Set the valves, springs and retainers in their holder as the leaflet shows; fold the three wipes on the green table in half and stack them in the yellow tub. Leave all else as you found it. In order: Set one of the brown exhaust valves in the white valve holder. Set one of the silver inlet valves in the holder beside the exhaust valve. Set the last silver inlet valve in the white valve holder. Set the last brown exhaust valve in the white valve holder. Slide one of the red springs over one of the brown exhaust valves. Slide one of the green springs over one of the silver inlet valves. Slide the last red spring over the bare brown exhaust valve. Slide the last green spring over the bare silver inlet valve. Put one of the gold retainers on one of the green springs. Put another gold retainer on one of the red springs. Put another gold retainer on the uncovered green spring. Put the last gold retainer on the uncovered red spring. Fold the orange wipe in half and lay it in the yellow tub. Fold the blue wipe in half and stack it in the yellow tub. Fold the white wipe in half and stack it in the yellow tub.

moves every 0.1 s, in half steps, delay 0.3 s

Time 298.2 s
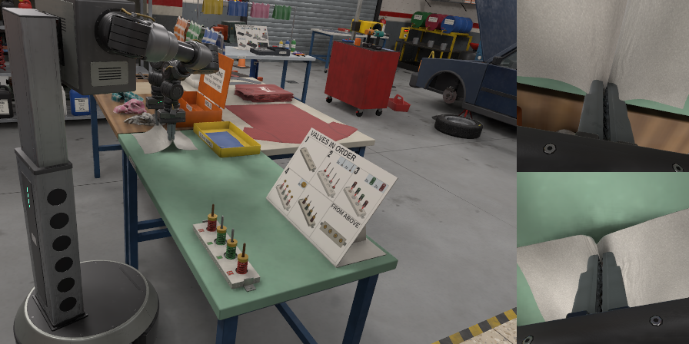C525 R414667671500600500412500452003e452571632 L390667715500600500412500453003e345561735

R500450498e509456503 L500450500
R502450498e505444505 L500450498
R504450497e508446501 L502450498
R503452495e508456499 L503452495
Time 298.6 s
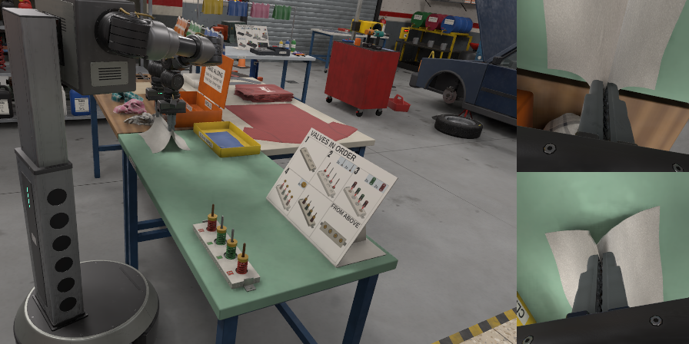C525 R414657671500600500412500452003e454564632 L390657716500600500412500453003e344553736

R505450493e509452496 L505450493
R506450491e510442498 L506450491
R506458489e511452496 L504458489
R506458491e505450495 L506458491
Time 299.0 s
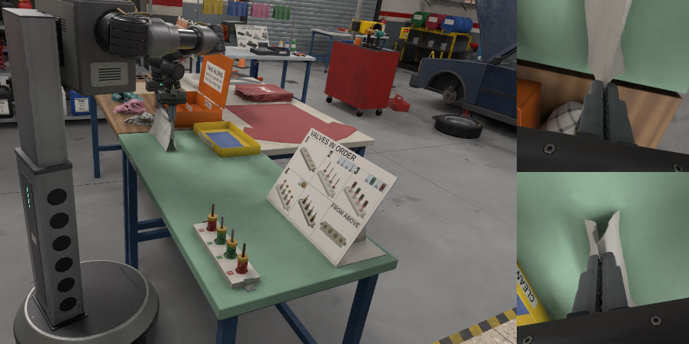C525 R415647671500600500412500452003e455554633 L391647715500600500412500453003e343546737

R504470491e503460495 L504470491
R503480493e503468495 L503480493
R501488496 L502488498
hold
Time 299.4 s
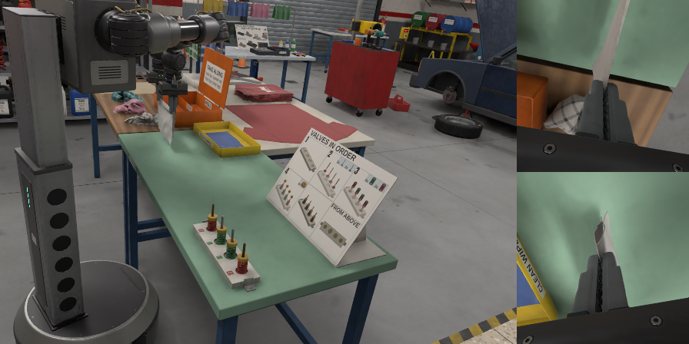C525 R416637669500600500412500452003e457543632 L392637713500600500412500453003e343540736

hold
R500500500
hold
hold
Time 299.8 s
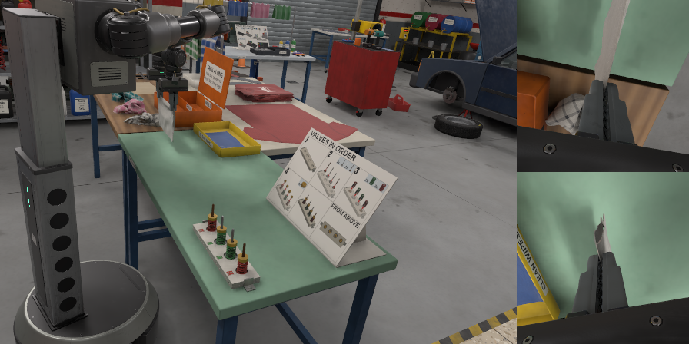C525 R416634668500600500412500452003e457539631 L392634712500600500412500453003e344538736

hold
hold
L500502500
hold
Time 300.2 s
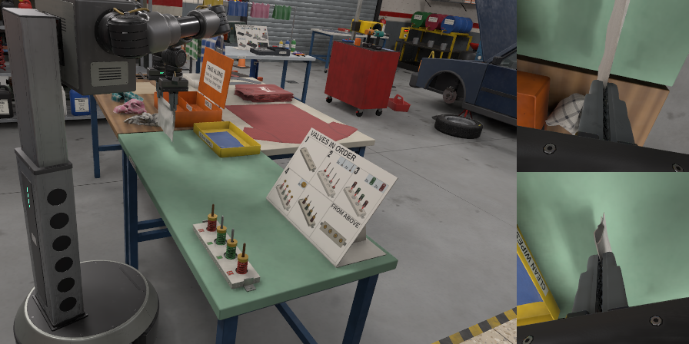C525 R416634668500600500412500452003e457539631 L392634712500600500412500453003e344538736

hold
hold
hold
hold
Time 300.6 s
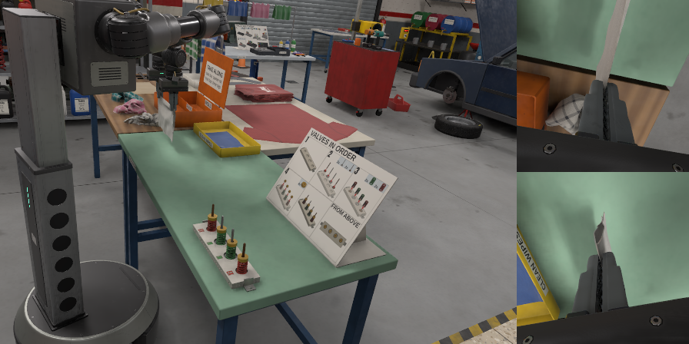C525 R416634668500600500412500452003e457539631 L392635712500600500412500453003e344538736

R513496504502502498500 L513496504502500498500
R528492509501500496500 L528490509503500495500
R546488516503500493500 L543486514505500493500
R554486519504500491500 L552484519504500491500
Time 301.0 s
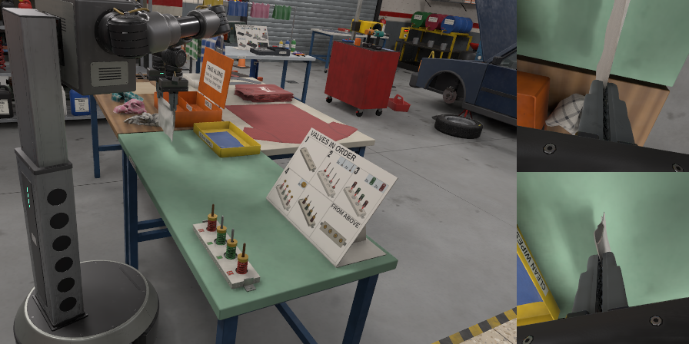C525 R416634668500600500412500452003e457539631 L392635712500600500412500453003e344538736

R560482519506500489500 L559484522506500489500
R558482520506500489500 L559484522506500489500
R559484522506500489500 L558484520506500489500
R561486521506500489500 L558484520506500489500
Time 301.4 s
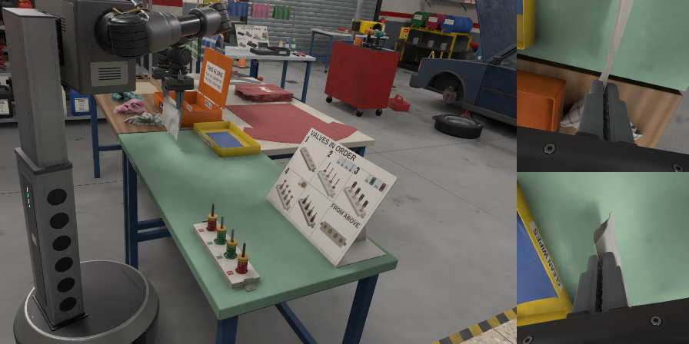C525 R424632671505600502412505453003e459537630 L400632715505600502412505453003e347537735

R561488521506500489500 L559488522506500489500
R559492522506500489500 L559492522506500489500
R561496521506500489500 L559496522506500489500e526498489
R561498521508500488500 L561498521506500489500
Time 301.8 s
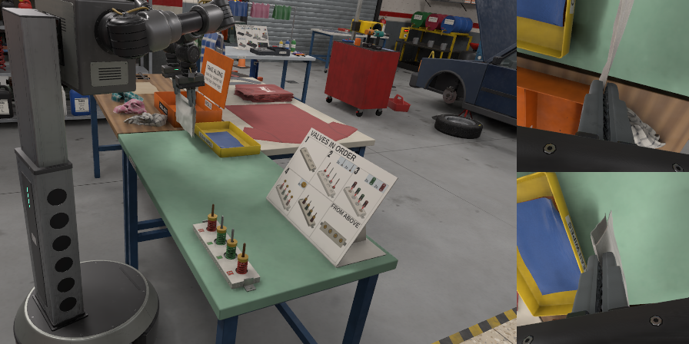C525 R437629676512599506413514453003e461533628 L412629719512599506413514453003e351537733

R561498521508498488500 L561498521508498488500
R560500519506498489500 L558500520508498488500
R561500521506500489500 L559502522506500489500
R559502522506500489500 L559502522506500489500
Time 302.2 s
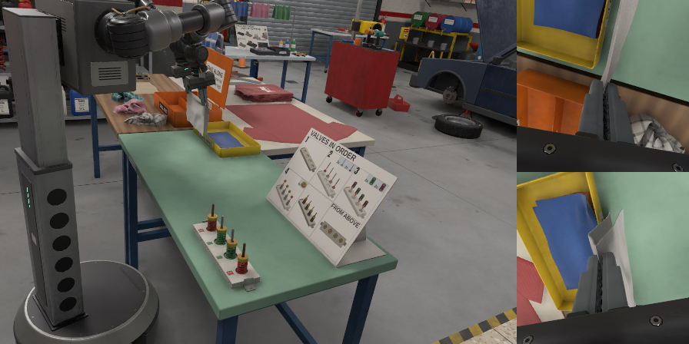C525 R449628680520597511414523454003e463532626 L425628724520597510414522454003e357537731

R559500522506500489500 L559500522506500489500
R561500521506500489500 L561500521506500489500
R561500521506500489500 L561500521506500489500
R561502521506500489500 L559500522508500488500
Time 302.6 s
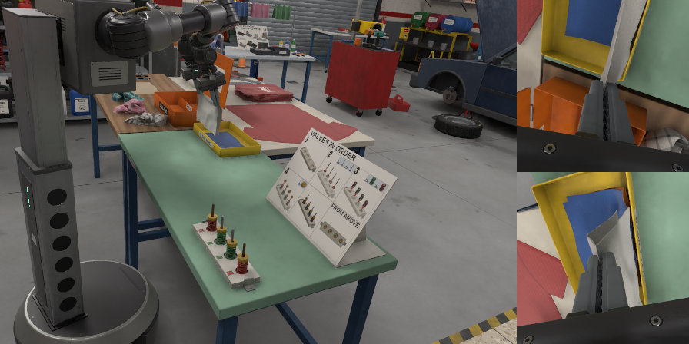C525 R462628685527595515417531454002e464533625 L437628729527595515417531454003e363539729

R561502521506500489500 L560500519508500488500
R559500522506500489500 L559500522506498489500e536508477
R561500521506500489500e509520494 L561500521506498489500
R559500522508498488500 L561498521506500489500
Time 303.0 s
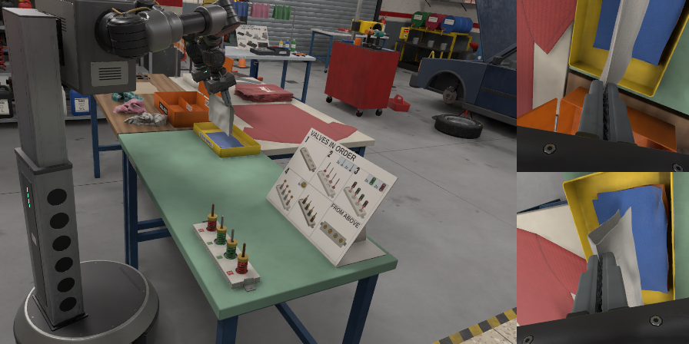C525 R474628689534592519419539456002e465534625 L450629733535592519419539456003e369542725

R556500518506500489500 L554500519506500489500
R550500517506500489500e506520497 L548500518506500489500
R535500514e507520495 L535500514505500493500
R524500510503500495500e507518495 L524500510503500495500
